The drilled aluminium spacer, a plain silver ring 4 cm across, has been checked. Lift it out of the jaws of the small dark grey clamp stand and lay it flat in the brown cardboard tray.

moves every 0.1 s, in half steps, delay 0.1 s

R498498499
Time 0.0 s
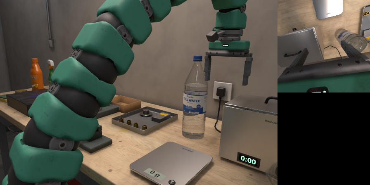C514 R567532420500600500425500566110e519466383

R498492499
R498478499e500482500
R498462499e500464500
R499450497e501454498
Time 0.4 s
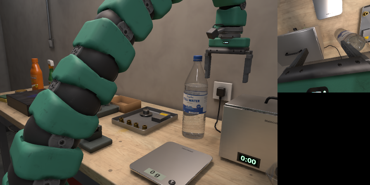C514 R566527420500600500425500566110e519462383

R501450498e504454498
R500450500e503452499
R500456500e501454498
R498470499e501464498
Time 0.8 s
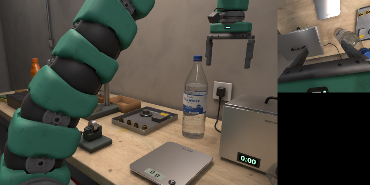C514 R567517420500600500425500566110e519452383

Re501482498
hold
hold
Re500502500
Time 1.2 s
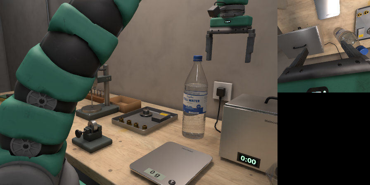C514 R567516420500600500425500566110e519449384

hold
R493498500500500500460e500512500
R476502497497500501460e482508503
R453506497495500504460
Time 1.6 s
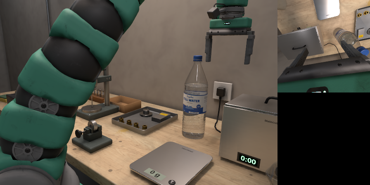C514 R564517420500600499425500566087e517451384

R433510494494500506479
R418516497492500509500
R404520495489500510500
R397524496488500512500
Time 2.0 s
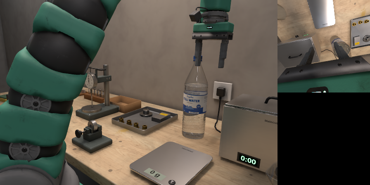C514 R547521419494600493425500566066e503448388

R393524498488500512500e434498520
R397526500487500511500
R396526505487500511500
R398530506485500512500
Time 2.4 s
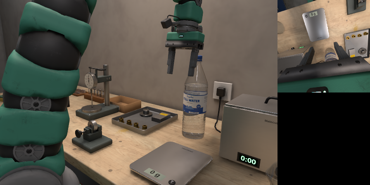C514 R524527419486598484425500566066e488449393

R400534509487500513500
R399538516486500515500
R402540518484502514500
R407542523484502514500
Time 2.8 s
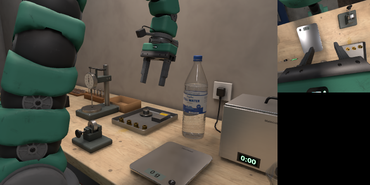C514 R502536422477594474426500567066e477454401

R407544525483500516500e484530542
R410548529485500517500e496532545
R412552533485500517500e502538550
R415554532482500517500e507548558
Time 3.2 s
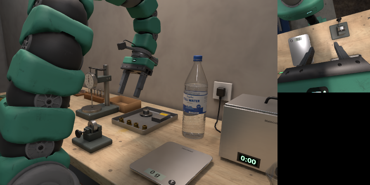C514 R485546428468588464425500567066e475459408

R420558535482502517500
R426560532482502517500
R434556523482500517500
R448550515482500517500
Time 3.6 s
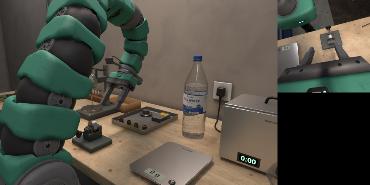C514 R468559434457577452425500567066e476471421

R465538504486502515500
R480528495491502511500
R491510495
R497500498499500502500
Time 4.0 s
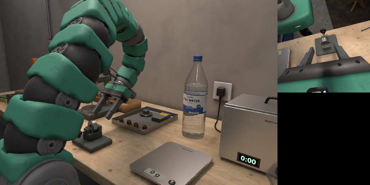C514 R461567435450567445426500567066e479483429

hold
hold
hold
hold
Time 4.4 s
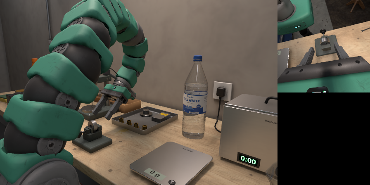C514 R461567435450567445426500567066e480483429

hold
R499496497
hold
hold
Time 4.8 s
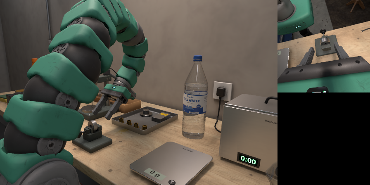C514 R461567435450567445426500567066e479483429

hold
R495502497495500504500
R487506494490500508500
R485512491485500512500
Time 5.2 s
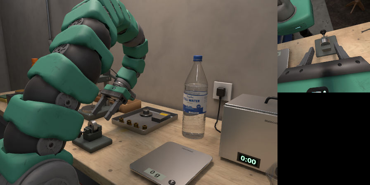C514 R460568434448563442426500567066e481485431

R482514487484500514500
R482516487485500512500
R482516484489500510500e510524522
R485512486494500506500
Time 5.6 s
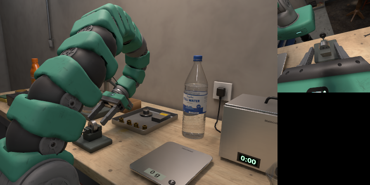C514 R456572432443552436426500567066e485493435

R488508488496498502500
R495500492
R497498498500500500500
hold
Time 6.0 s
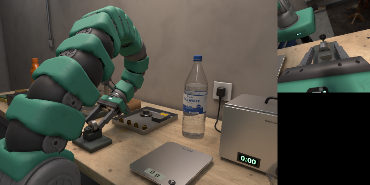C514 R455573430443550435425500566066e484494436

hold
R500498500500500500466
hold
hold
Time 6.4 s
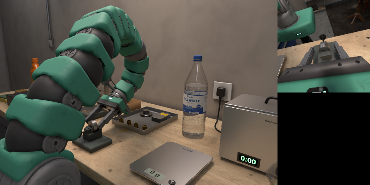C514 R455573430442550435425500566040e484494436

hold
hold
hold
R499488497
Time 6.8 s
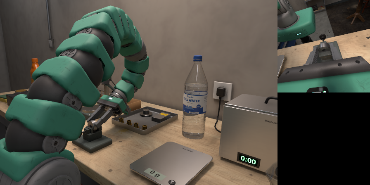C514 R455573430442550435425500566039e484494436

R499478497500500500490
R498470499
R498464499501500498500
R503458502510500492500
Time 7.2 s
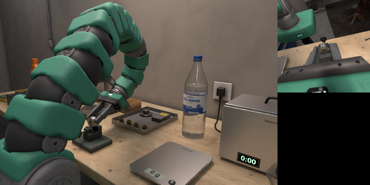C514 R455567430443551436425500567039e483489434

R507458507518500485500
R506470509523500489500
R504488509523498493500
R506494513526498495500
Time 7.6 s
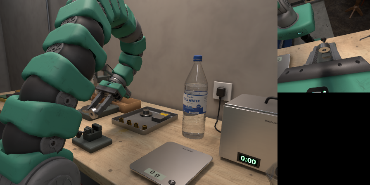C514 R456561432448565445425496566039e477478427

R508494517530498497500
R512496526534496498500
R516496535537494497500
R521494543538494495500
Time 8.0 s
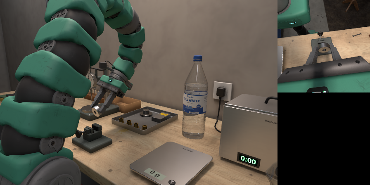C514 R459561438450578462423481561039e475470421

R524494550538492495500
R527496556537490497500
R527498559535488496500
R527498563535486496500
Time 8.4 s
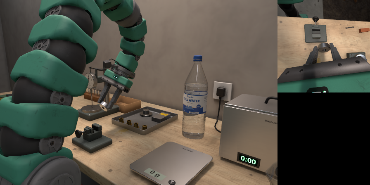C514 R464560448454586479419469550039e476467418

R527498568535486496500
R529498572535484496500
R526500572534482495500
R527500578535482493500
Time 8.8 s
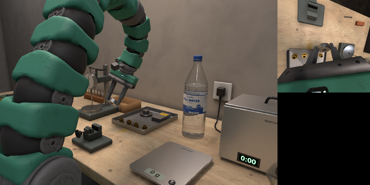C514 R470560463459591496413461530039e480466418

R525500581533480492500
R525500586531478491500
R524502592531478491500
R522504598531480491500
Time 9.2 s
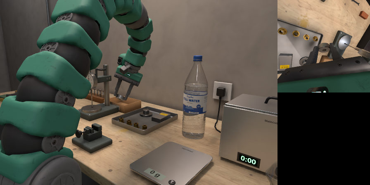C514 R476560482464592512407463506039e483470423

R519506603531480491500
R516506608532478489500
R511514608531478488500
R506514609530478486500
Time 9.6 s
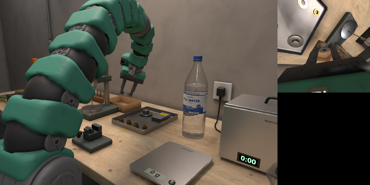C514 R481562505468591526406471483039e487478432

R500520608527476486500
R493524599527474486500
R489530591524474487500
R485534571519474488500
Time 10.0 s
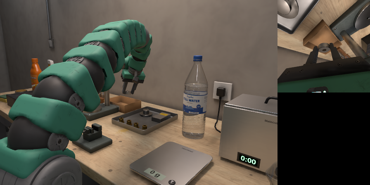C514 R481568530472588538410489459039e489498446

R485536554516476489500
R492530533512482491500
R492528516508486495500
R497514505504492498500
